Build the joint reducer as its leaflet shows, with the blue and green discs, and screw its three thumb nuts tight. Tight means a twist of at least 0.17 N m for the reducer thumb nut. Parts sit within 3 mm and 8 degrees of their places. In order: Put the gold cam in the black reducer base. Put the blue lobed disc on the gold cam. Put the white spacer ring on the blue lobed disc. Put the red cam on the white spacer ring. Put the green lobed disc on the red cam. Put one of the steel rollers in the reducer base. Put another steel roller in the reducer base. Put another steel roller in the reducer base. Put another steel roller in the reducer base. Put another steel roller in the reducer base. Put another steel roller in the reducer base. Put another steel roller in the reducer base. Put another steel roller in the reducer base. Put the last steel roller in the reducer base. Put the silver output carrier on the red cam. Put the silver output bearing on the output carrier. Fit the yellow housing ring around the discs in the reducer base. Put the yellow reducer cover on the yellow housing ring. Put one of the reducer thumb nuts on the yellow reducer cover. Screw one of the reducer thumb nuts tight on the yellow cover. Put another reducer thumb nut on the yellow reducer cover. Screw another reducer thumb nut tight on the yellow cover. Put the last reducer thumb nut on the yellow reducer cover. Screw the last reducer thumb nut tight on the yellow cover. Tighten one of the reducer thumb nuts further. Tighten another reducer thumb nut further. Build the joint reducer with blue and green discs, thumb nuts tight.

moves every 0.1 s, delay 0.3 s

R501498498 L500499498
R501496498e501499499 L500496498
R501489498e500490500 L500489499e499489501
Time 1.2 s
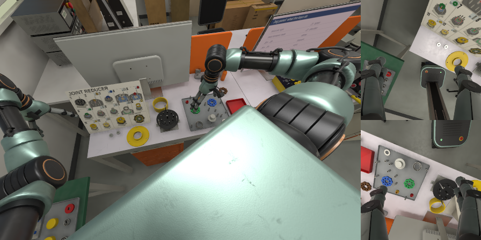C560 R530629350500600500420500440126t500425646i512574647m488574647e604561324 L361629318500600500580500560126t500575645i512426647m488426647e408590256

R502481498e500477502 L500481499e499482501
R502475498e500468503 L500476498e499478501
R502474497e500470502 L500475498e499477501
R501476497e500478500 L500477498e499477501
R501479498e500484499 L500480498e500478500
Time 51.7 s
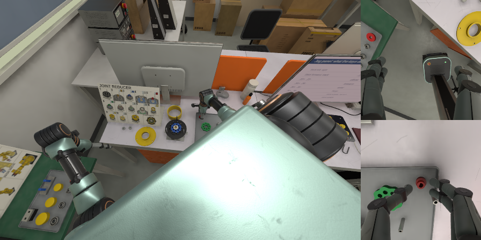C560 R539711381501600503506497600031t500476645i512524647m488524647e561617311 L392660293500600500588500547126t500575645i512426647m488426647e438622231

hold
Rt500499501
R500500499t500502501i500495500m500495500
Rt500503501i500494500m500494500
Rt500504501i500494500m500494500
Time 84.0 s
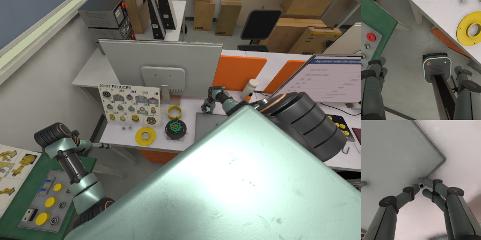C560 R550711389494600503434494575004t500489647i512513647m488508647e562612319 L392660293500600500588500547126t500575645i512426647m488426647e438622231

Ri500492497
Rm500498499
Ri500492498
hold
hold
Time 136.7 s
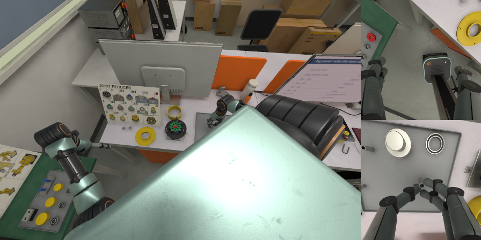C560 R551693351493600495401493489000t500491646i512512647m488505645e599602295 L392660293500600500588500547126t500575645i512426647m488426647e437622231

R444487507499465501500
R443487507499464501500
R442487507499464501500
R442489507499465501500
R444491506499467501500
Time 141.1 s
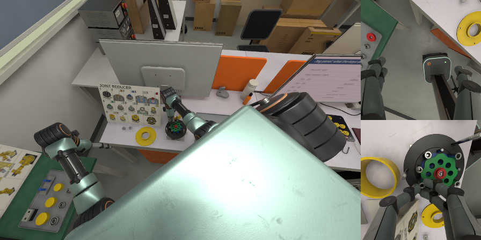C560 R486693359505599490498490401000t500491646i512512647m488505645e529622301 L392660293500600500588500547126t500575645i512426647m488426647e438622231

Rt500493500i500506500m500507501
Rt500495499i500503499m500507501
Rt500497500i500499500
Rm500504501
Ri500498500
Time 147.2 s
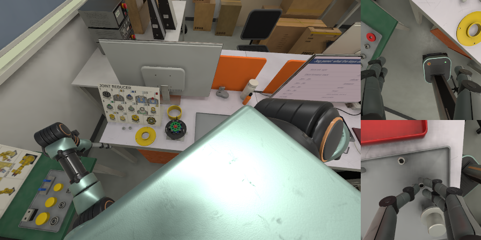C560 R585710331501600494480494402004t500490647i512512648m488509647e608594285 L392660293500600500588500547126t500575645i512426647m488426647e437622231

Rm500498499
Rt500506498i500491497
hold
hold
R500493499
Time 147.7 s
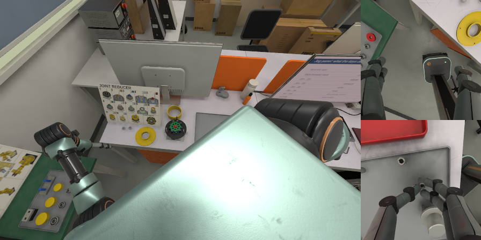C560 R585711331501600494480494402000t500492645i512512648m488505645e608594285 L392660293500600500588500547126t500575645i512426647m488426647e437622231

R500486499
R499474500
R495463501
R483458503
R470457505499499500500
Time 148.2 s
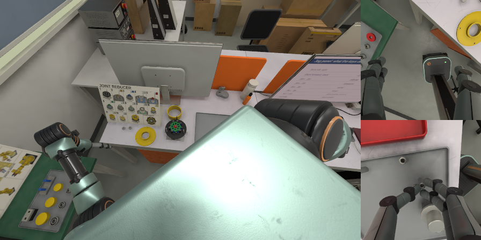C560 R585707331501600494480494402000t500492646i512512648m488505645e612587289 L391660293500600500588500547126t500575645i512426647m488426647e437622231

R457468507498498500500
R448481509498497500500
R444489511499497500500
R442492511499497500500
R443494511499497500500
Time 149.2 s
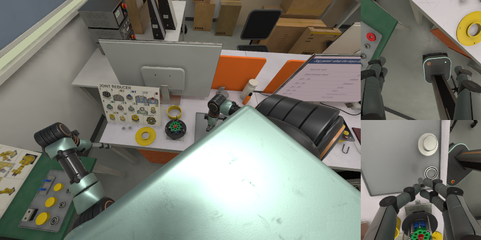C560 R542684341502600491487491401000t500492646i512512648m488505645e595608292 L391660293500600500588500547126t500575645i512426647m488426647e437622231

R442494511499497500500
R443494511499498500500
R444495512499498500500
R443496512500497500500
R451503510500497500500
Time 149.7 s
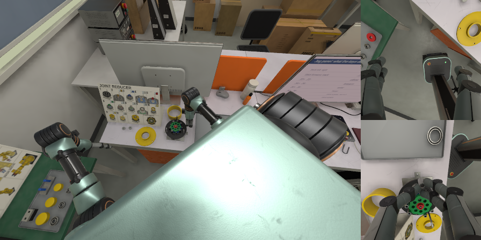C560 R510681348503599488493488401000t500492646i512512648m488505645e557625292 L392660293500600500588500547126t500575645i512426647m488426647e438622231

R462510508500498500500
R477512504500499500500
R491511501
R499507500
hold
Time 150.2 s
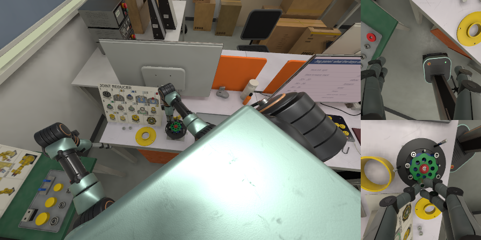C560 R483683354504599486497486401000t500492646i512512648m488505645e528623298 L392661293500600500588500547126t500575645i512426647m488426647e438622231

hold
R500499499
hold
hold
R501499500
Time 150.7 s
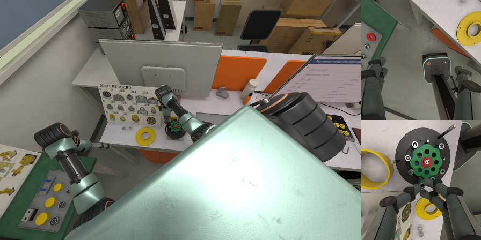C560 R480686355504599486498486401000t500492646i512512648m488505645e525622299 L392660293500600500588500547126t500575645i512426647m488426647e438622231

hold
hold
Rt500505498i500490496
hold
hold
hold
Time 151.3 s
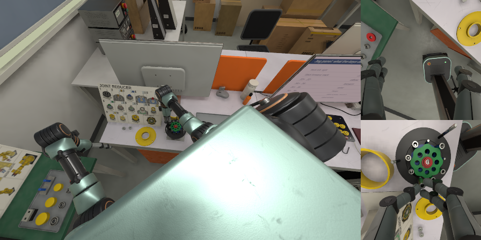C560 R480686355504599486498486401000t500492646i512512648m488505645e526622299 L392660293500600500588500547126t500575645i512426647m488426647e438622231

R500501499
R500502499
R500502499
R501501499
R501500498
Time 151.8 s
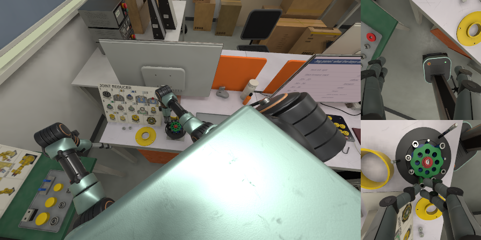C560 R480687355504599486498486401000t500492646i512512648m488505645e525622299 L392660293500600500588500547126t500575645i512426647m488426647e438622231

R502500498
R501501498
R501502499
R501503499
R501504499
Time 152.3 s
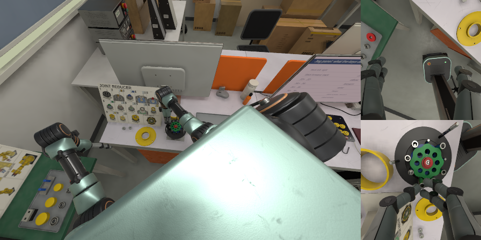C560 R481688355504599486498486401000t500492646i512512648m488505645e526622299 L392660293500600500588500547126t500575645i512426647m488426647e438622231

R501504499
R500504499
R500504499
R500504499
R501504499
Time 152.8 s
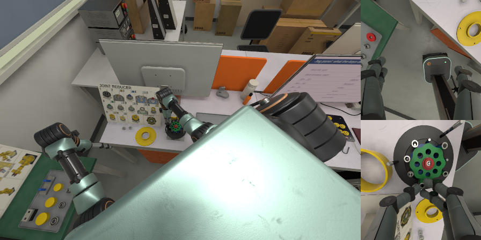C560 R481691355504599486498486401000t500492646i512512648m488505645e526622299 L392660293500600500588500547126t500575645i512426647m488426647e438622231

R501503499
hold
R500500499
hold
hold
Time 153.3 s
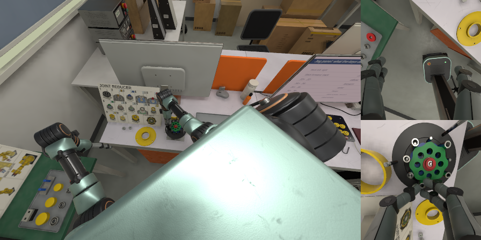C560 R481693354504599486498486401000t500492646i512512648m488505645e525622299 L392660293500600500588500547126t500575645i512426647m488426647e438622231

hold
Rt500503499i500494498
Rt500501500i500499500
R501498499t500499500i500501500m500502500
Rt500497500i500503500m500503500
Rt500496499i500504499m500505500
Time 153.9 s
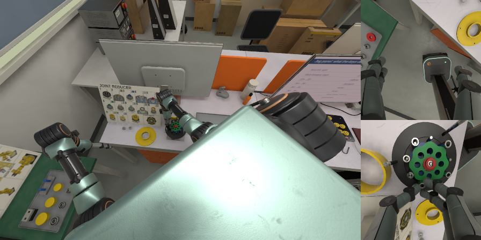C560 R481693354504599486498486401001t500491646i512513648m488505645e525622299 L392660293500600500588500547126t500575645i512426647m488426647e438622231

Rt500493499i500505499m500507500
Ri500502499m500507501
Rt500497500i500500499
Ri500498499m500503501
Rm500502501
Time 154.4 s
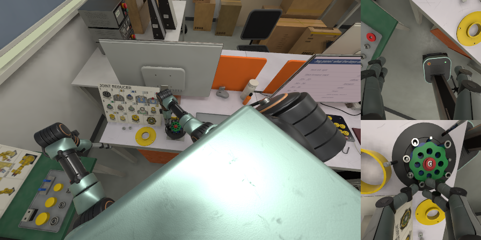C560 R481693354504599486498486401012t500485645i512517647m488511645e525622299 L392660293500600500588500547126t500575645i512426647m488426647e438622231

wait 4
R500496499
R501490499
R507484498500501500500t500498500i500501500m500502500
R518478496500503500500
R532481494500505500500
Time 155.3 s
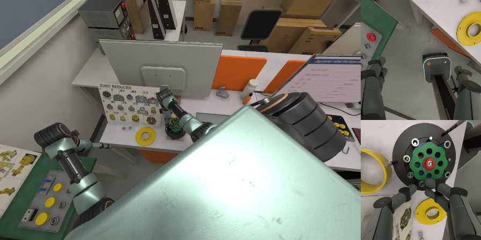C560 R481691354504599486498486401015t500484645i512516646m488515646e526622299 L392660293500600500588500547126t500575645i512426647m488426647e438622231

R547491492501508500500
R556501491501510500500
R559506491501510500500
R558509491501510500500
R558510491501510500500
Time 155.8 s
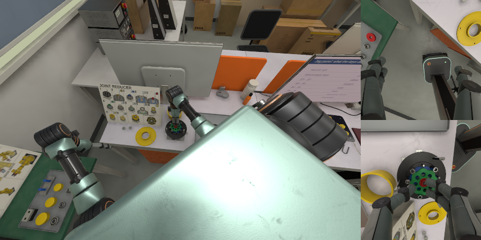C560 R497685352503599487488488401018t500482646i512517647m488517646e539625295 L392660293500600500588500547126t500575645i512426647m488426647e438622231

R557509491501509500500
R557509490501509499500
R557509490501510500500
R558509490501510500500
R557509491501510500500
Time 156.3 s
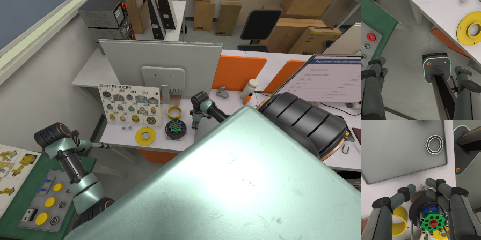C560 R528690348501599489471490405018t500482646i512517647m488517646e572621292 L392660293500600500588500547126t500575645i512426647m488426647e438622231

R557509490501510500500
R558509490501510500500
R557509490501510500500
R558509490501510500500
R557509490501509500500
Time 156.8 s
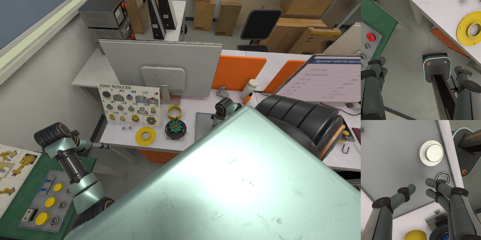C560 R559695343499600491453492412018t500482646i512517647m488517646e601602292 L392660293500600500588500547126t500575645i512426647m488426647e437622231

R554508491501509499500
R547507492501508499500
R535505494501506500500
R524502495501504500500
R514500497
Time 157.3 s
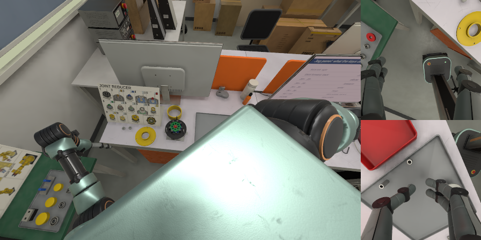C560 R589701338498600493438493422018t500482646i512517647m488517646e613583296 L391660293500600500588500547126t500575645i512426647m488426647e437622231

R505500498
hold
hold
hold
hold
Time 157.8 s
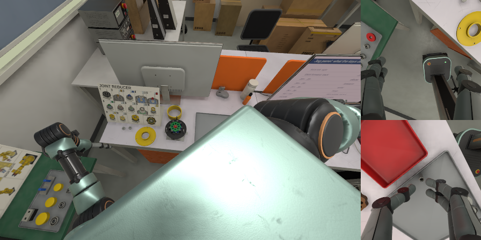C560 R599702337498600494434494425018t500482646i512517647m488517646e614580296 L391660293500600500588500547126t500575645i512426647m488426647e437622231

hold
R499499498
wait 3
R500503498
R500508498
R500513499
R499516499
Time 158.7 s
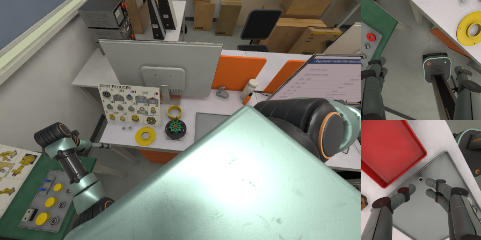C560 R598702337498600493434494425018t500482646i512517647m488517646e614580295 L391660293500600500588500547126t500575645i512426647m488426647e437622231

R499514499
R499508499
R500503499
hold
hold
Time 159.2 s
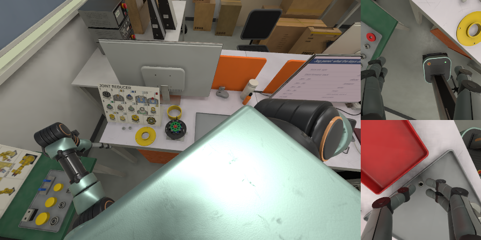C560 R598709337498600493434494425018t500482646i512517647m488517646e610590291 L391660293500600500588500547126t500575645i512426647m488426647e437622231

Rt500504500i500496500m500496500
Rt500505500i500495500m500495500
Rt500505500i500495500
Rt500505500i500495500m500495500
Rt500505500i500495500m500495500
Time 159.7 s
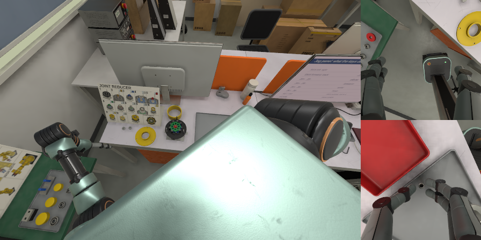C560 R598710337498600493434494425015t500483646i512515647m488515647e609591290 L391660293500600500588500547126t500575645i512426647m488426647e437622231

Rt500501500i500499500m500495500
Rm500495500
Rt500502499i500497499m500499500
R500500499t500506498i500495498m500499499
Rt500508497i500493498m500498498
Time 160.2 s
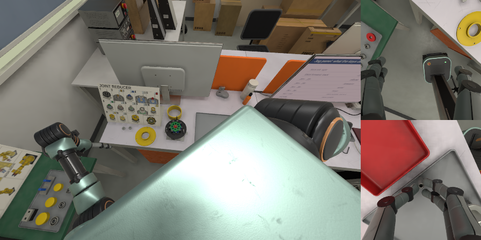C560 R598710337498600493434494425005t500488646i512512647m488508647e610591290 L391660293500600500588500547126t500575645i512426647m488426647e437622231

Rt500506498
hold
hold
R498493499
R494486499501501500500
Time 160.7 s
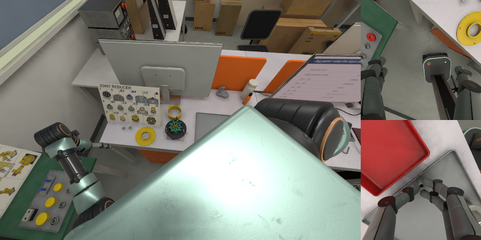C560 R598711337498600493434494425002t500490645i512512647m488505645e609591290 L391660293500600500588500547126t500575645i512426647m488426647e437622231

R483480501500502500500
R471477503500504500500
R456477505500505500500
R446481505499505500500
R442484506499505500500
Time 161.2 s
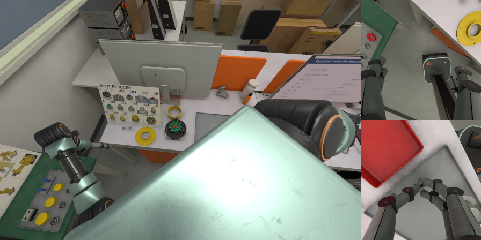C560 R593705338498600494433494426002t500490645i512512648m488505645e612586292 L391660293500600500588500547126t500575645i512426647m488426647e437622231

R442486507500506500500
R442487507500506501500
R440486507500506501500
R441486507500506500500i500492496
R440486507500506500500
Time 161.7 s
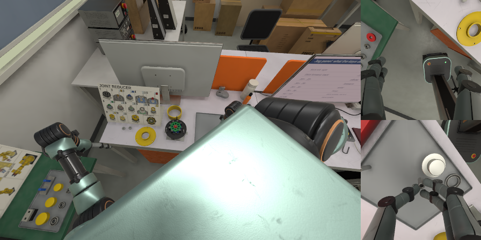C560 R564696341498600494425494434002t500490645i512512648m488505645e608592293 L391660293500600500588500547126t500575645i512426647m488426647e437622231

R441487506499506500500
R441486506500506500500
R441486507500506500500
R441487507500505500500
R447491506500505500500
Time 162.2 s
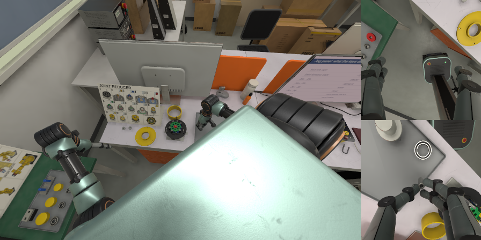C560 R529688346496600493418493444001t500490645i512512647m488505645e581617289 L392660293500600500588500547126t500575645i512426647m488426647e438622231

R457495504500504500500
R472501502500503500500
R485504501500502500500
R494503500
R499501499
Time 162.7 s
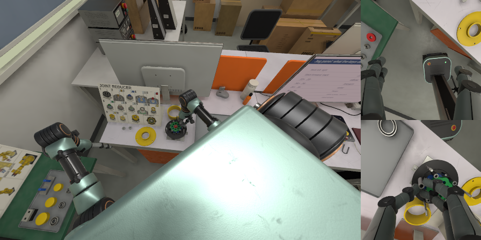C560 R505684349496600493413493450001t500490645i512512647m488505645e558626290 L392661293500600500588500547126t500575645i512426647m488426647e438622231

hold
hold
hold
hold
hold
R501499500
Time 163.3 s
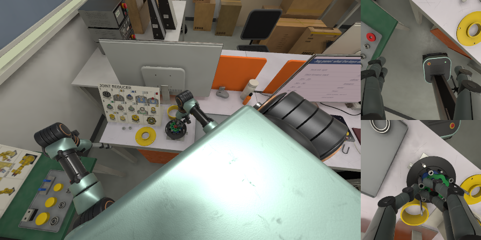C560 R502686349496600493413493452001t500490645i512512647m488505645e552627290 L392661293500600500588500547126t500575645i512426647m488426647e438622231

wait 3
R501500499
R501501499
R501502498
R500502498
hold
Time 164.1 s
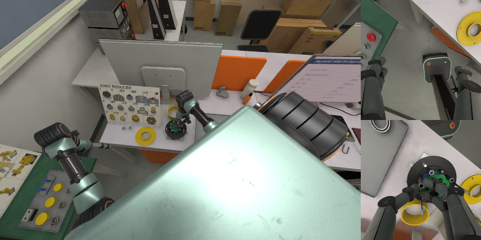C560 R502687350496600493413493452001t500490645i512512647m488505645e552627290 L392660293500600500588500547126t500575645i512426647m488426647e438622231

R499500499
R499500500
R499501499
R500502499
R500503499
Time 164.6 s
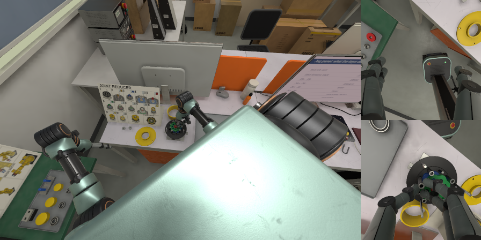C560 R502687350496600493413493452001t500490645i512512647m488505645e552627290 L392660293500600500588500547126t500575645i512426647m488426647e438622231

R500504499
R500504499
R500504499
R500504499
R500504499
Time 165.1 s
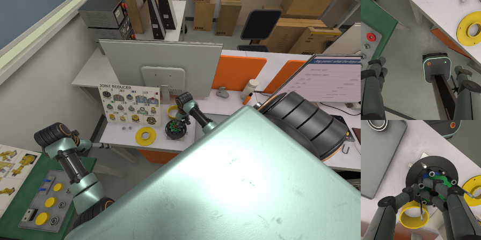C560 R502690350496600493413493452001t500490645i512512647m488505645e551627289 L392660293500600500588500547126t500575645i512426647m488426647e438622231

R500504499
R500503499
R500499499i500493498
hold
hold
